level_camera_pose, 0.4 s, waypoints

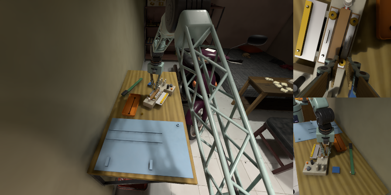R 74 665 871, 0 100 0, -93 0 37, 20. Camera 760, 0 68 74, 100 0 0
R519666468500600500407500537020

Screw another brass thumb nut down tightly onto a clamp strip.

R519666468500600500412500548010
